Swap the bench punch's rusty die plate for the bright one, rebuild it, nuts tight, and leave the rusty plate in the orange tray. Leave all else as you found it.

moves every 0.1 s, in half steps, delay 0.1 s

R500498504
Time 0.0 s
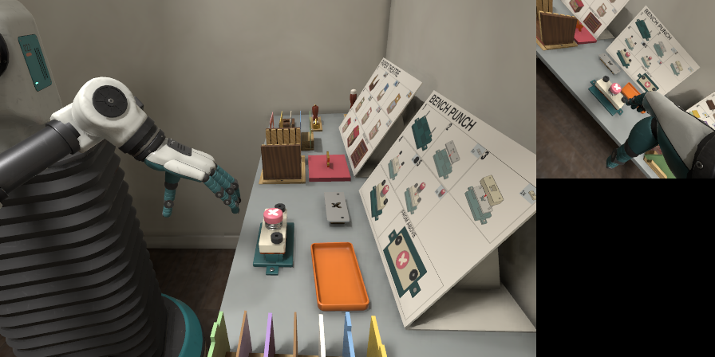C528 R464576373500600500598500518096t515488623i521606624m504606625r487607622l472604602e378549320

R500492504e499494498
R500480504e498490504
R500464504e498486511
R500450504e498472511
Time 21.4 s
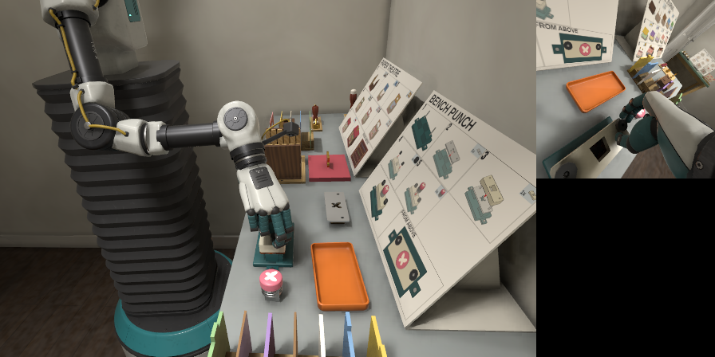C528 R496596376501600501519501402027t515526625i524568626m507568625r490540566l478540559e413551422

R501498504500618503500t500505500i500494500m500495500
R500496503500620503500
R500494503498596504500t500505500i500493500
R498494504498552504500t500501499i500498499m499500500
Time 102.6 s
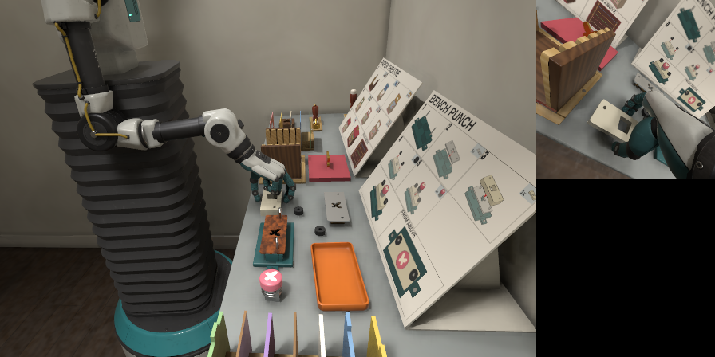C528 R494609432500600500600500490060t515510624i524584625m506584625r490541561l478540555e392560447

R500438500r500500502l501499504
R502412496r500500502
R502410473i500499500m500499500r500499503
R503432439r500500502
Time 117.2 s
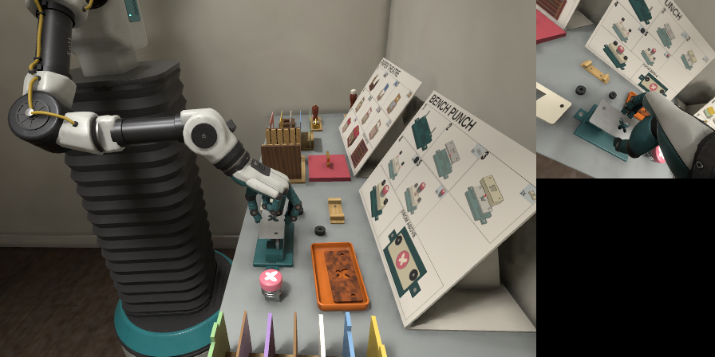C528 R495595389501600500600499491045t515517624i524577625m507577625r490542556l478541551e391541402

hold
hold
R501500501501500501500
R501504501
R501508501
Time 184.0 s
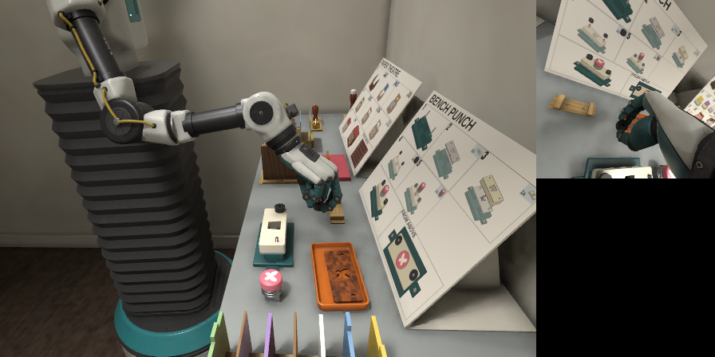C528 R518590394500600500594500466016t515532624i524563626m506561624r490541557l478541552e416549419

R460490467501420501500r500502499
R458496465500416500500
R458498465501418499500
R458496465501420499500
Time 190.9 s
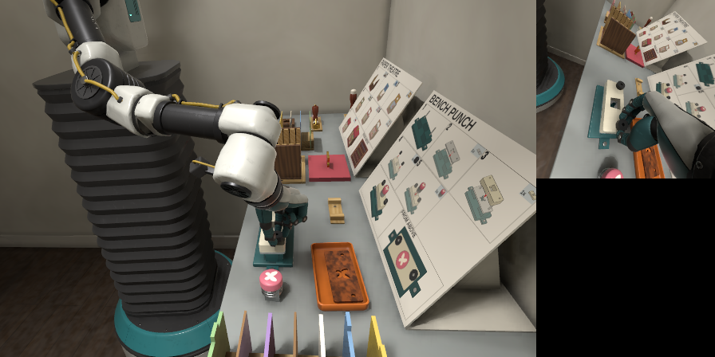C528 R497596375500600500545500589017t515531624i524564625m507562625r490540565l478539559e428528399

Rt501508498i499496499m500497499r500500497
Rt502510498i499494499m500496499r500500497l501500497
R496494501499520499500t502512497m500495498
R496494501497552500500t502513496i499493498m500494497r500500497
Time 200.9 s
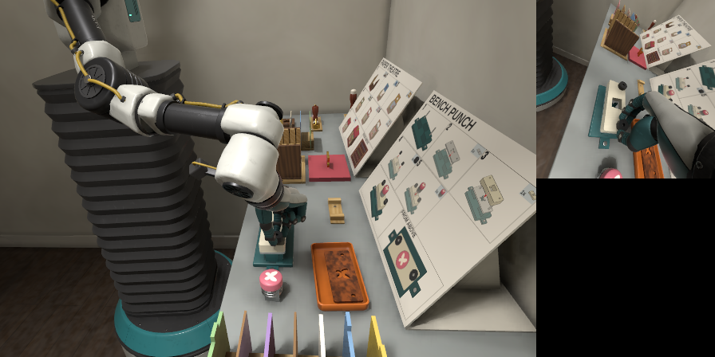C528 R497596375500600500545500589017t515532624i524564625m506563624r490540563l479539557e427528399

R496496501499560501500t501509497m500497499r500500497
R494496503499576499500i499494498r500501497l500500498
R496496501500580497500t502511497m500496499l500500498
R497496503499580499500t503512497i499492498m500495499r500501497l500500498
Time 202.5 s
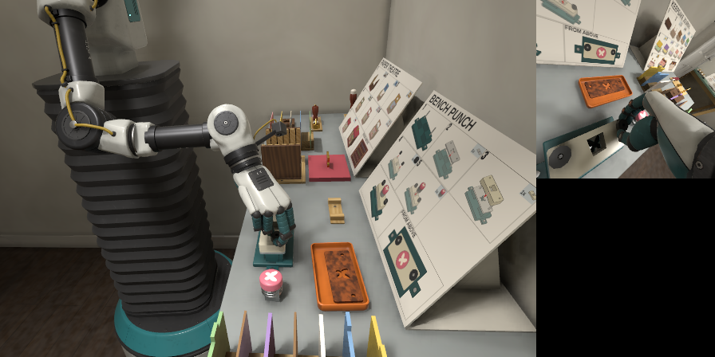C528 R496596376501600501540500408016t514532624i524563626m507562624r490542556l478542551e410551420

R503496500500618503500
R503496500500618503500
R501494501497596503500t502507498i500496499m500498499
R501494501497564503500t500501500i500501500m500501500
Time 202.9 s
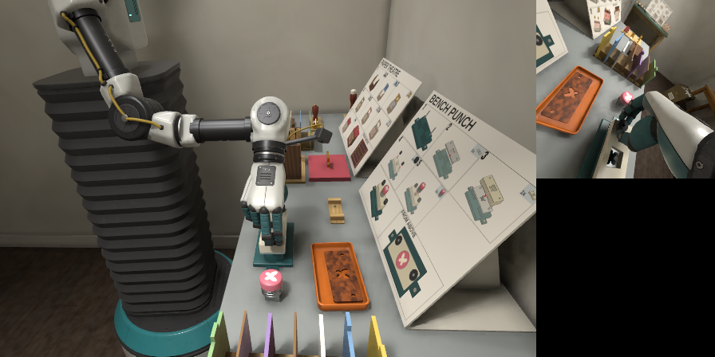C528 R497596376501600501463501407016t515532624i523563625m507562624r490543556l478542551e431546428

R501494501499526501500t500498500i500503500m500503500
R500494500501494501500t501497500i500505500m500504500
R499496501501456501500
R496496501500420500500
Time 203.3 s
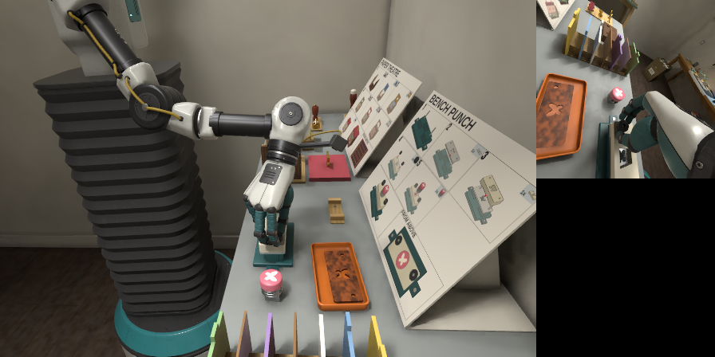C528 R497596376500600500451500413023t514529624i524566625m507565624r490543556l478542551e432546428

R494496503500396500500l500500501
R494496503500386500500t500499500r500500503l500499501
R497496503500386500500t500498500m500501501r500499504l501498505
R499496501500384500500r500497504l500499503
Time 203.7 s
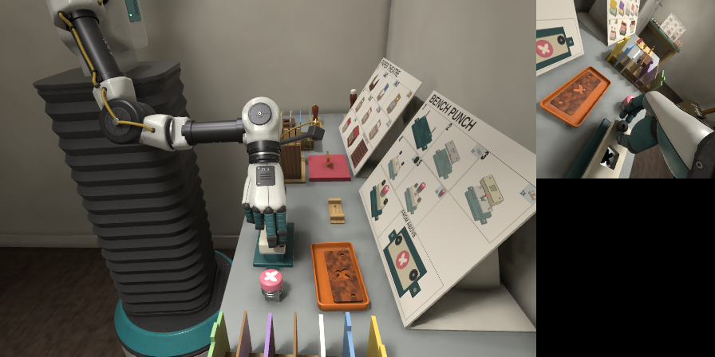C528 R496596376499600500519500402025t515528624i524568625m507566624r490542557l478541551e411551421

R499496501500384500500r500498505l501498504
R499498501501384499500r500500504l501499504
R499498501501390499500r500500504l501499504
R500496500501400499500
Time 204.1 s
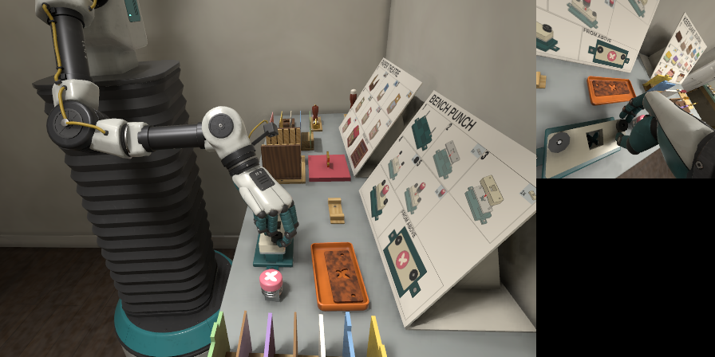C528 R496596376499600500583501444027t515526624i524568625m507567625r490541563l479539557e396544405

R500494500501410499500r500500502l500500502
R500494500501418499500
R500496500503422500500r500500501
R501498499503424500500
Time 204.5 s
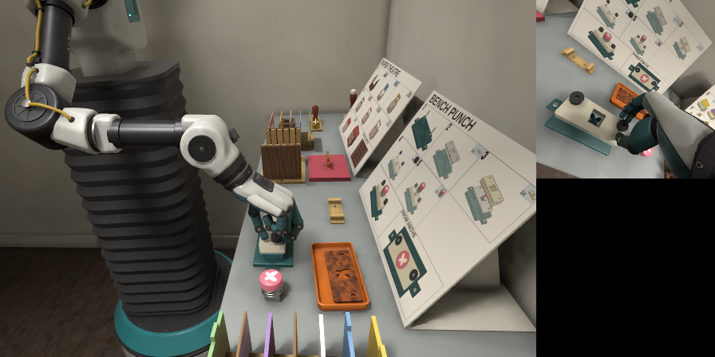C528 R496596376499600499600501501027t515526624i524568625m507567625r490541565l479539559e396534394

R501496499503422500500
R501494499500420500500
R501494501500420500500t500503500i500495500m500495500
R501496501503420500500t500504500
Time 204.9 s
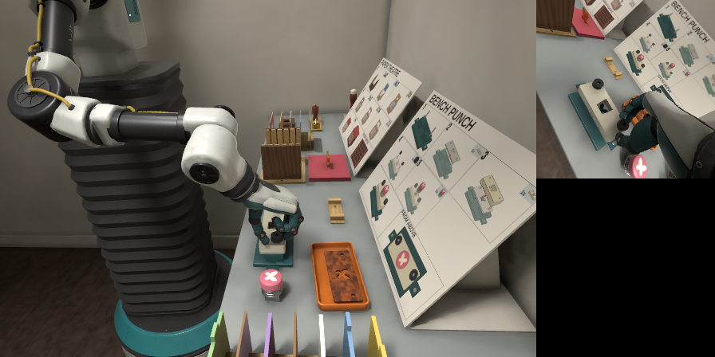C528 R496596375500600499585501552027t515526624i524568625m507567625r490540566l479539560e407531393

R501496501503418500500i500494500m500495500
R500496503501424501500t500503501i500499500m500501500
R497496506500452500500t500503501
Rt500501500i499497499m500499499
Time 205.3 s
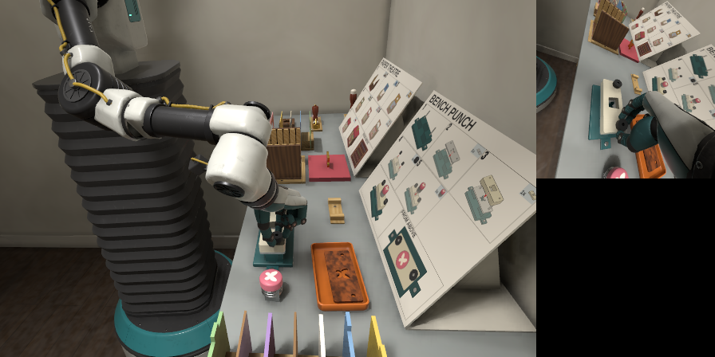C528 R497597375500600500548500588020t515530624i524565626m507564626r490540566l479539560e427528399

R494494503t501504498i499495499m500495499r500500499l500500499
R497494503499500501500t501507497i499493498m500493498r500500497l501500497
hold
Rt501509497r500500497l501501497
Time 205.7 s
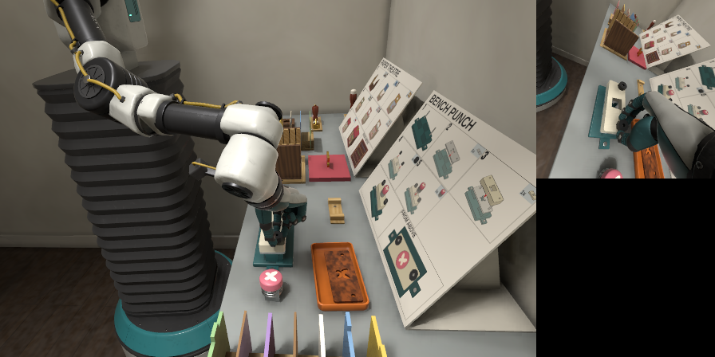C528 R497597376500600500545500589017t514531624i524563626m507562625r490540564l479539558e428528399

Rr500500497l501501497
R496494501t502510498i499494499
R496494501500506500500r500500497l500500498
R497494500499534499500r500501497l500500498
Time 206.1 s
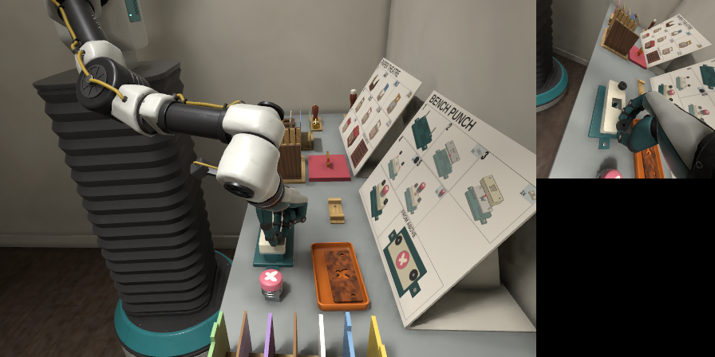C528 R497597375499600500545500589016t515531624i524563626m507562625r490540561l479540555e427528399

R496496501499562499500
R494496503499578499500t501511497i499492497m499494498r500501497l500501498
R494496503500582500500t501512496i499491497
R497496503500582500500t502513496m499493497r500501498
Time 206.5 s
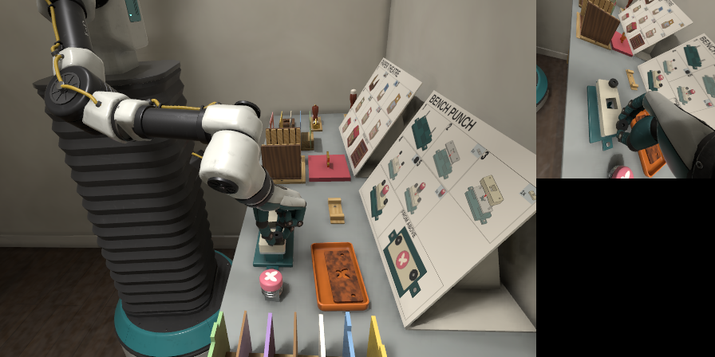C528 R497596375499600499577501564016t514532624i524563626m506562625r490541557l479540552e409531393

R497496503500580500500i498491497l500501499
R498496504499578499500m500492497r499501499
R498496504500578497500r499501499
R498496504500580497500
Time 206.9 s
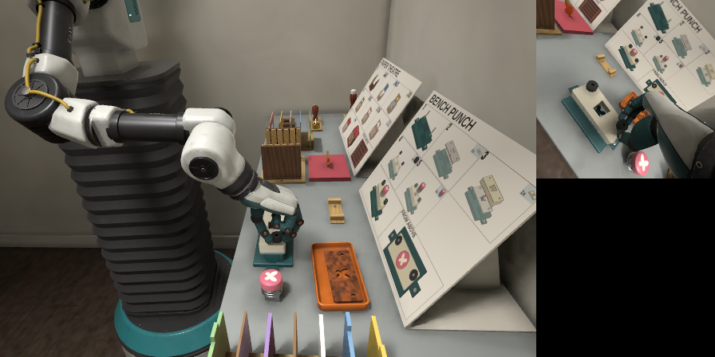C528 R496596376499600500599501515015t514532624i524563626m506562625r490542556l478541551e397534394

R498496504499582499500
R498496504497586500500
R500496506497596500500
R501496504500606500500
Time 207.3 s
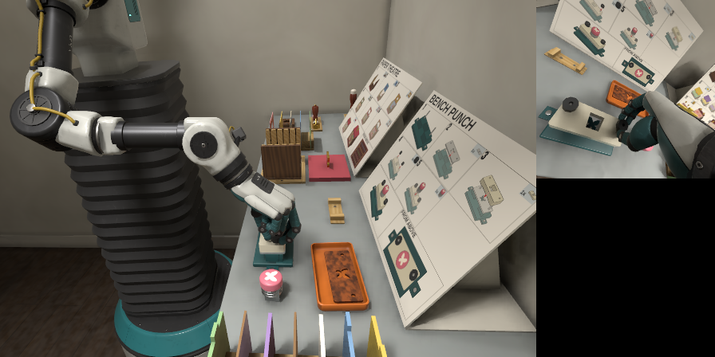C528 R496597376500600500592500460015t514532624i524563626m506562625r490543556l478542551e396543404

R501496504500614500500
R501496504499618501500
R501496504496620501500
R503496503499618501500
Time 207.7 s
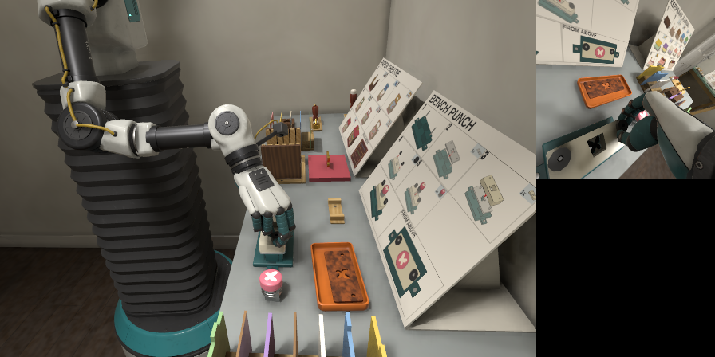C528 R496597376500600501538501408015t514532624i524562625m506561625r490543556l478542551e410551420

R503496503499618501500
R501494501499616501500t503513496i499492498m499494498
R500494503499594501500t502507498i499497499m500497499
R500494503499560501500t501500500i500501500m500501500
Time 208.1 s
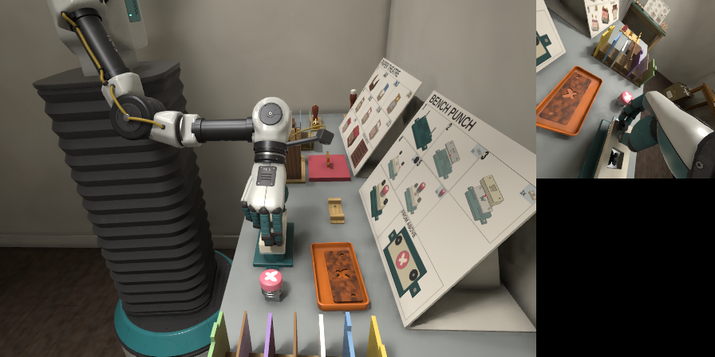C528 R497597376500600500461500408016t514531624i524562625m506561625r490543556l478542551e432546428

R500494503499522501500t500498500i500503500m501503500
R500494503500490500500t501496500i500505500m500504500
R500496503500452500500t501497500m500504500
R497496503500416500500
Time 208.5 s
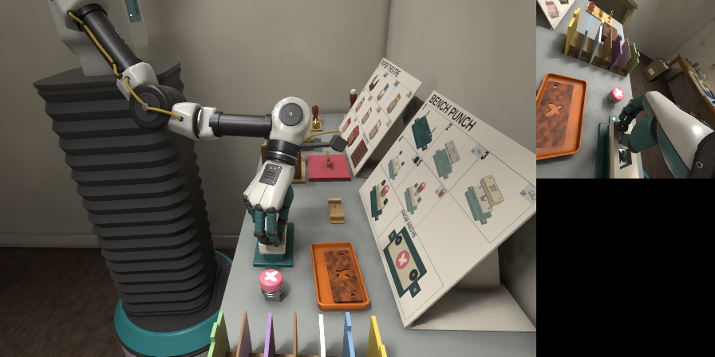C528 R497596376500600500452500412023t514528624i524565625m507564625r490543556l478542551e432546428

R494498503500394500500m500502500r500499502l500499501
R496496501500386500500t501500500r500499504l500499504
R497496503500384500500m500501500l500499503
R499496501500386500500t501500500r500499506l501499505
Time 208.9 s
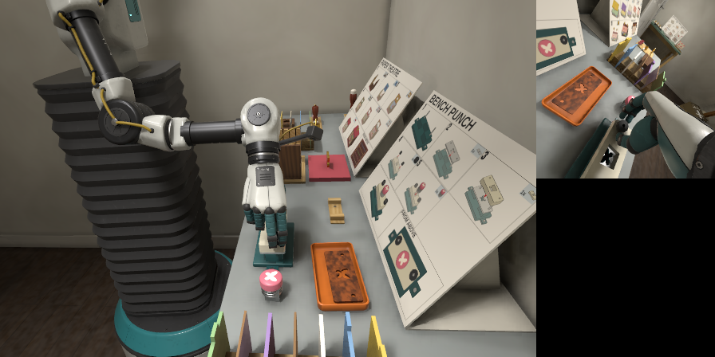C528 R497596376499600500521500402026t514526624i524567625m506567625r490542558l478540553e411551421

R499498501501384499500r500500504
R499496501501384499500r500500504l500500503
R499496501501390499500r500500502l500500502
R499496501501404499500r500500502
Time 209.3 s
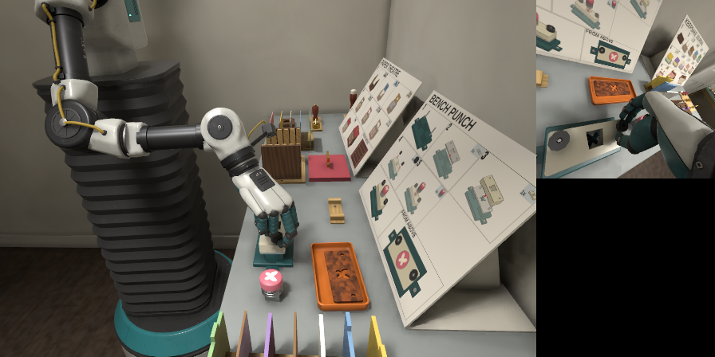C528 R496596376499600499584500446026t515527624i524567625m506567625r490541564l478540557e396544404

R501496501501412499500l501500501
R501496501503416500500r500499501l501500501
R501496499503420500500r500499501
R501496499503424500500l500499501
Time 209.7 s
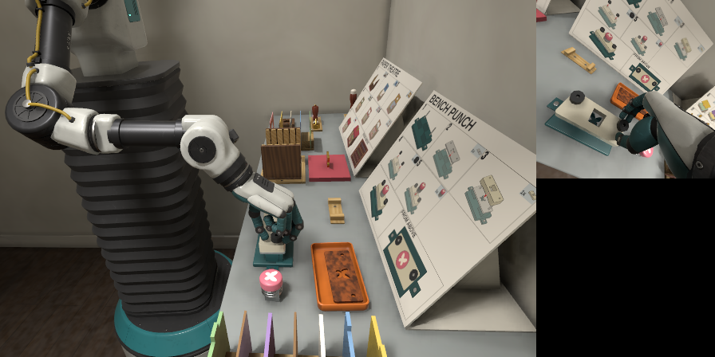C528 R496597376499600499600501496026t515526624i524567625m506567625r490541565l479540559e395536396

R500496500501424499500
R500494500501422499500
R501494501501420501500t500504500i500495500m500495500
R501494501501420501500
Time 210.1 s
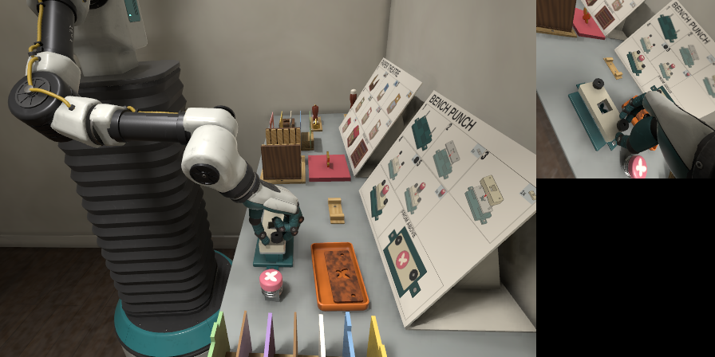C528 R496597375500600499585500553026t515527624i524567625m506567625r490540566l478539560e408531393

R501496504501420501500t500504500i500499500m500495500
R500496503500428500500t500504500i500502500m500501500
R497496506500452500500t500500499i500497499m500499499
Rt501506499i499494499m500496499r500500499l501500499
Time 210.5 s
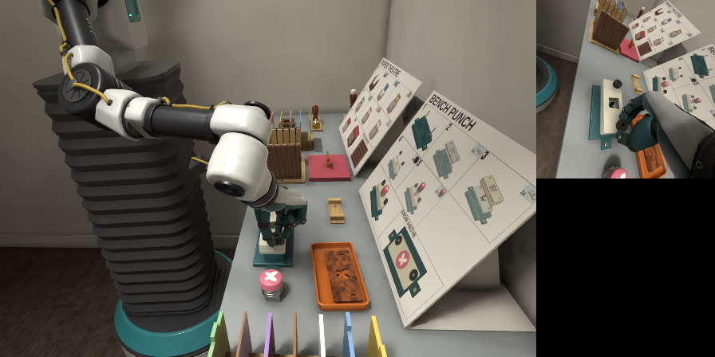C528 R497597375500600500549500587020t515531624i524566626m506564625r490540566l478539560e427528399

Rt501511497i499491498m500493498r500500497l501501497
Rt501515496i499492498m500493498
Rr500500497
R497496500500520500500t502515495i499491497m499493497r500500497l501500498
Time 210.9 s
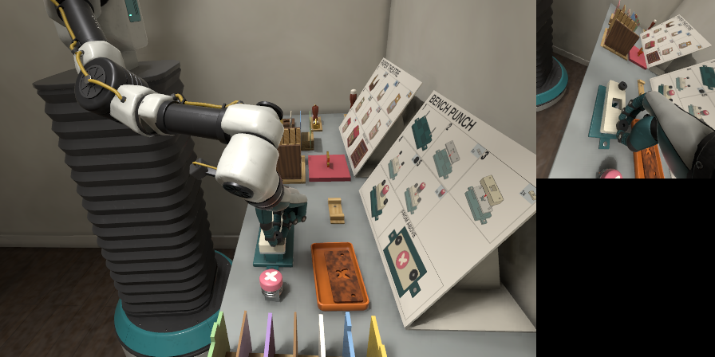C528 R497597375500600500545500589016t514532624i524563625m507562625r490540563l479540557e428528399

R497496500500550500500l501500498
R496496501499572499500i498491498r500500497l500500498
R494494503499580499500r500501497l500500498
R497496503500580500500
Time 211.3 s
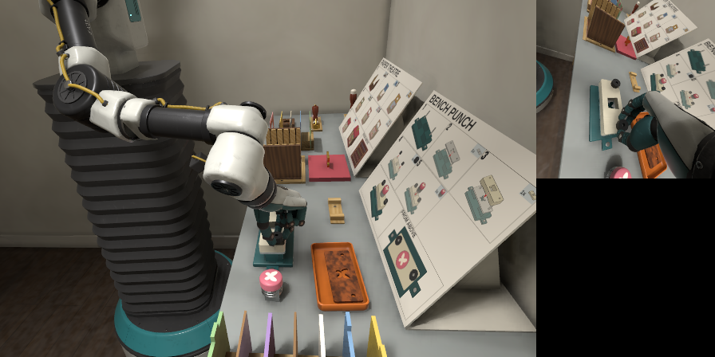C528 R497597375499600499572501569015t514532624i524563626m506562625r490540560l479540555e411531394

R497496503500580500500t503513496r500501497l500501498
R498496504499582499500
R498496504499580499500
R498496504499578499500r500501499l500501499
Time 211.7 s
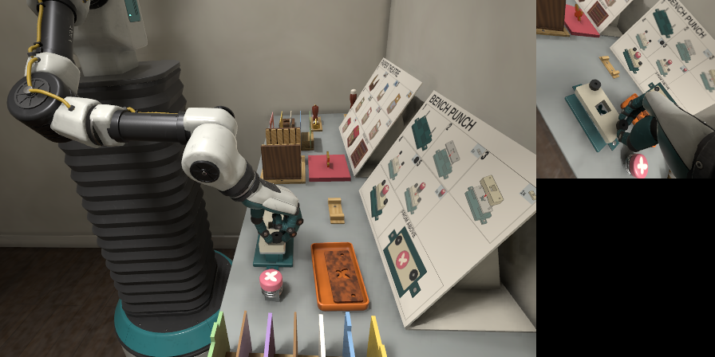C528 R496597376499600500598501521015t514532624i524563626m506562625r490541557l478541552e398534393

R498496504499580499500
R498496504499584499500
R498496504499590499500i499490497r500501499l500501499
R501496504497600500500
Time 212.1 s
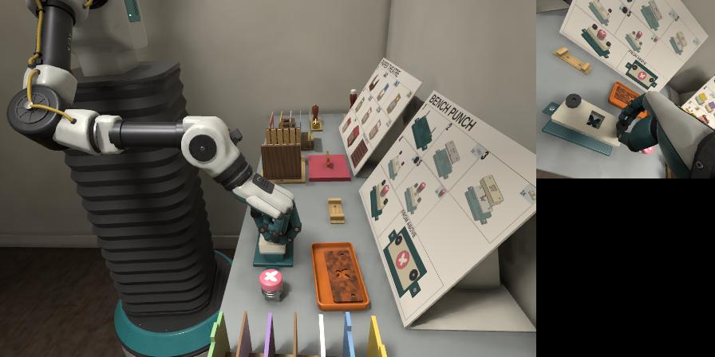C528 R496597376500600501595500467015t515532624i524563626m506562625r490542557l478542552e395542402

R501496504499610501500
R501496504499616501500
R503496503499620501500
R503496503499620501500
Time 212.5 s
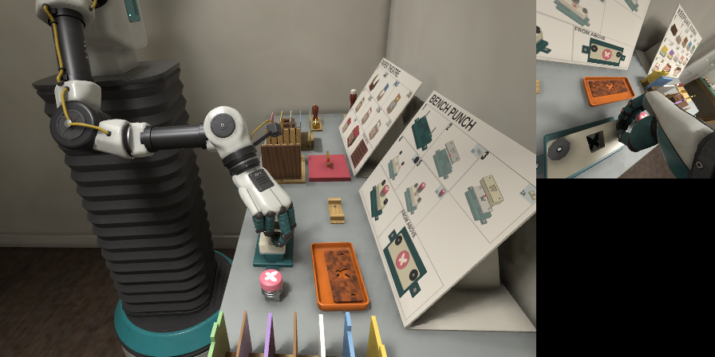C528 R496597376500600501547501412015t515532624i525562626m506561625r490543556l478542551e408551419

R503496503499618501500
R501496501499618501500
R501494501499610501500t502510497i498494498m500496498
R501494501497578503500t501503500i500499500m500499500
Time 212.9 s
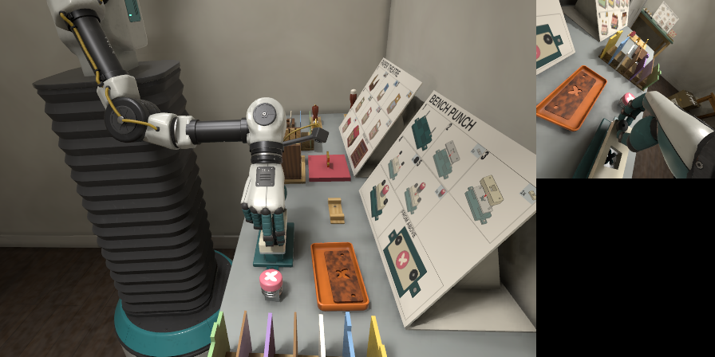C528 R497597376501600501470501405015t514531624i524561626m506561625r490543556l478542551e430547428

R500494503499540501500t501499500i500502500m500502500
R500494503499502501500t501497500i501504500m500503500
R500496503500472500500t501496500i500505500m500504500
R497496503500434500500m500503500
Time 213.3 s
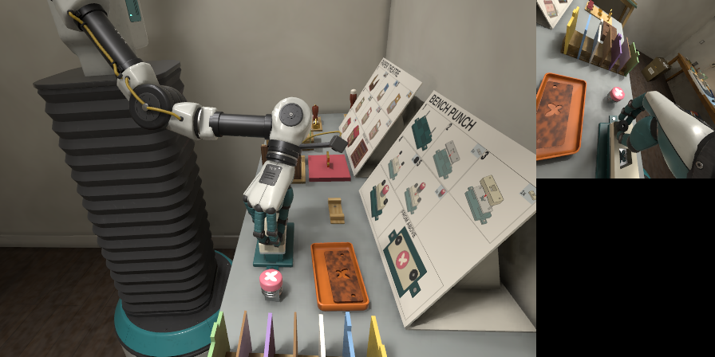C528 R497597376500600500450500414021t514528624i525564626m506564625r490543556l478542551e433545429

R496496501500404500500t500499500
R496496501500390500500t501500500i500502500m500501500r500498502l500499501
R496496501500384500500i500501500m500501500r500498506l501498505
R497496503500384500500r500500505l501497505
